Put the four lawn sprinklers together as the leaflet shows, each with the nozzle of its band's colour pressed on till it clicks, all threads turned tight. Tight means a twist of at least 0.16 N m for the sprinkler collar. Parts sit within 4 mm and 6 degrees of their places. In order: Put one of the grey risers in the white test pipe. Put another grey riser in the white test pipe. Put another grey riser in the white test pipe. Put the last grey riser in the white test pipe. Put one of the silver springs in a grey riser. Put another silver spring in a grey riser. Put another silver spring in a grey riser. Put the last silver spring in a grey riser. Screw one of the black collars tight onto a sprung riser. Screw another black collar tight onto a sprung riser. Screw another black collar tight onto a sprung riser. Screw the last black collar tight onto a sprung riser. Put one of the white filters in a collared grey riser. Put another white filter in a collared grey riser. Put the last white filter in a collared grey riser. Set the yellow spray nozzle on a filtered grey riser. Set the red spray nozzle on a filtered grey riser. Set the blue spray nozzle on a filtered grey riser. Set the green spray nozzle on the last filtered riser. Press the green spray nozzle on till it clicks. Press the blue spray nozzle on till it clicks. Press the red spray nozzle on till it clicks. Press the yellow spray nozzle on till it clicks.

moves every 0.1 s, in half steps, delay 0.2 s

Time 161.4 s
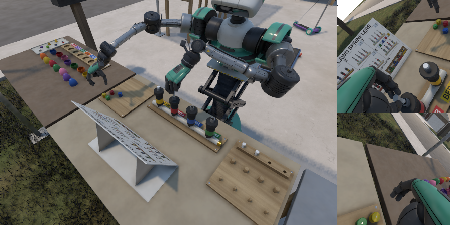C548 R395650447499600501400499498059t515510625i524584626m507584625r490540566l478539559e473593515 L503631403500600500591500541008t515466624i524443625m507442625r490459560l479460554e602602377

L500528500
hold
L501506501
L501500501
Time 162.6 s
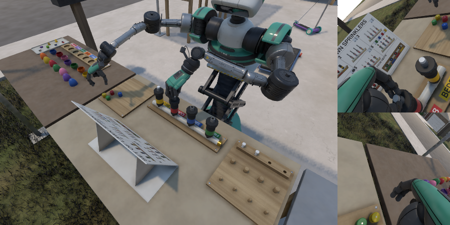C548 R395649447499600501400499498059t515510625i524584626m507584625r490540566l478539559e473593515 L503636403500600500591500541011t515467624i524442625m507440625r490459560l479460554e602605377

L500484500t500509500i500489500m500490500r500500502l500500502
L500470500t500507500r500501504l500500503
L501460501r500501504l500500502e496474501
L506456497500498500500l500500502
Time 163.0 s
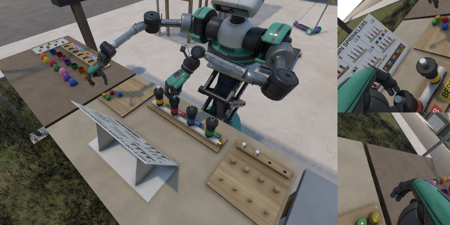C548 R395649447499600501400499498059t515510625i524584626m507584625r490540566l478539559e473593515 L503634403500600500591500541029t515475624i524432625m507431625r490459562l478460556e602604377

L529462478500492500500r500500502
L557474458500484500500
L580488442500478500500l501500501
L590500435500476500500
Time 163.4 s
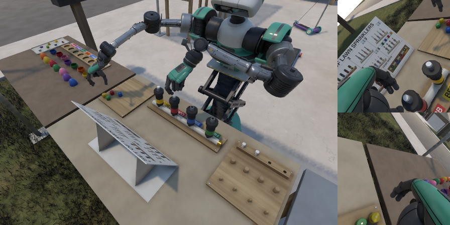C548 R395650447500600500400500498059t515510625i524584626m507584625r490540566l478539559e473593515 L509626399500600500589500546031t515476624i524430625m507430625r490460565l478460558e607600375

L591504434500476500500l500501501e594502484
L593506435500476497500l500501501
L591506434500474497500
L591506434501474499500
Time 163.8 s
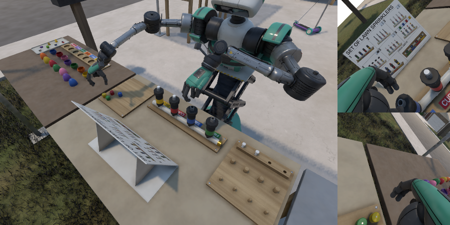C548 R395649447499600501400500498059t515510625i524584626m507584625r490540566l478539559e473593515 L528627385500600500580500560032t515477624i524430625m507430625r490460566l478461559e626601372

L593506433500474500500
L594508434500476500500
L591514434500476497500e591496522
L589524437500474497500
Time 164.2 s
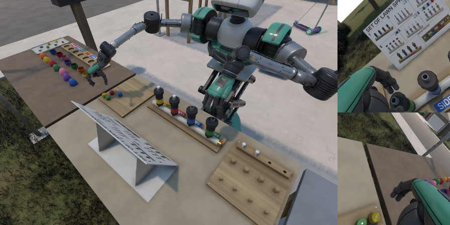C548 R395649447499600500400500498059t515510625i524584626m507584625r490540566l478539559e473593515 L547628372499600500567500574032t515477624i524430625m507430625r490460566l479461560e646602374

L583536439500474500500
L581550441500474500500
L578558443500474500500
L577562445500476497500
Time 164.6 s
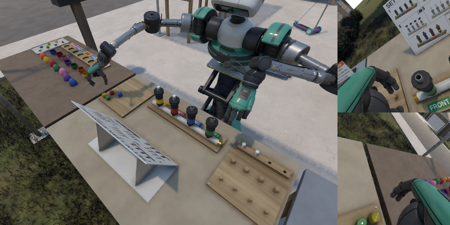C548 R395650447499600501400500498059t515510625i524584626m507584625r490540566l478539559e473593515 L565635359500600501553500585032t515477624i524430625m507430625r490460566l479461560e663602381

L574564447499476499500
L571566447500476500500
L568562450500476500500
L562554455500478500500
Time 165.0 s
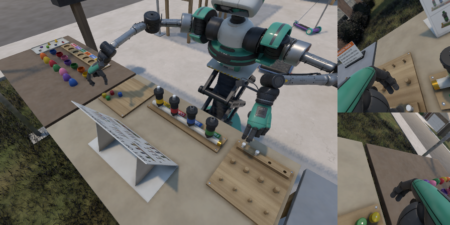C548 R395649447499600500400499498059t515510625i524584626m507584625r490540566l478539559e473593515 L580649348500600501537499593032t515476624i524430625m507430625r490460566l479461560e674602388

L545540469500484500500
L529526481500490500500
L512510492
hold
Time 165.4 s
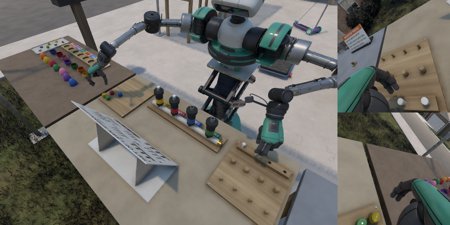C548 R395649447499600501400499498059t515510625i524584626m507584625r490540566l478539559e473593515 L590658341500600501526499597032t515476624i524430625m507430625r490460566l479461560e678601392

L500498500
hold
L500502500t500497500i500503500m500503500
L500512500499500499500t500495500i500505500m500505500
L500524500t500495500m500505500
L500530500t500496500i500505500m500505500
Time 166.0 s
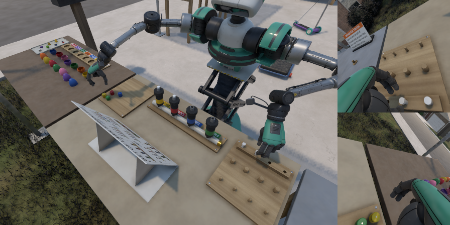C548 R395649447499600501400499498059t515510625i524584626m507584625r490540566l478539559e473593515 L591659341500600501525499597027t515474624i524432625m507432625r490460566l479461560e678601392

L500530500t500496500i500505500m500505500
L500520500t500496500i500505500m500505500
L500506500t500496500i500505500m500506500
Lt500496500i500505500m500506500
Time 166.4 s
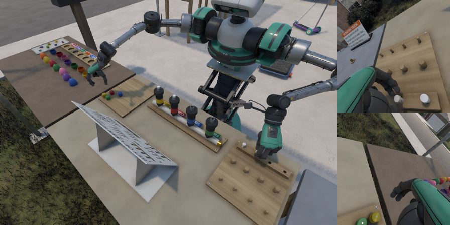C548 R395649447499600501400499498059t515510625i524584626m507584625r490540566l478539559e473593515 L591665341501600500525499597015t515469624i524439625m507439625r490460566l479461560e678602391

Lt500496500i500505500m500506500
Lt500501500i500505500m500501500
hold
L500496500t500494498i499502499m499503498l500500499
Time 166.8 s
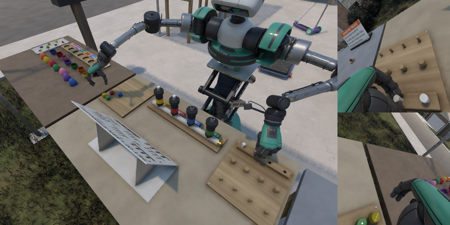C548 R395649447499600501400499498059t515510625i524584626m507584625r490540566l478539559e473593515 L591665341501600500525499597009t515468625i524444626m507443626r490460566l479461560e678602391

L500480500t501492498m499504498r500499498l501500498
L500458500i499500499r500500497l501500497
L500440500m500503499r500500497
L498432504500502500500t500495499i499503499r500500497l500500498
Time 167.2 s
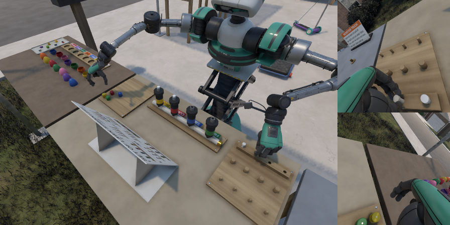C548 R395649447499600501400499498059t515510625i524584626m507584625r490540566l478539559e473593515 L591661341500600500525500597008t515467624i524443626m506444625r490460564l479461558e678602392

L480430516500508500500r500499498l500499498
L457434530500514500500
L435438542500520500500
L426442550500524500500
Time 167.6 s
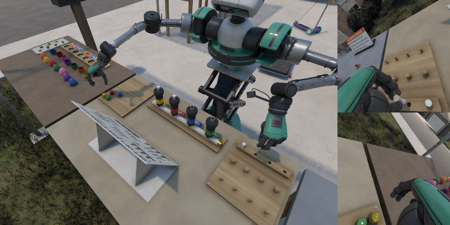C548 R395649447499600501400499498059t515510625i524584626m507584625r490540566l478539559e473593515 L586647343500600500530500595008t515467624i523443625m506444625r490459561l479460555e677601391

L423444552500524500500e445502461
L425444551501524499500e439498461
L423444550500524500500e435496462
L422446551501526501500e433492467
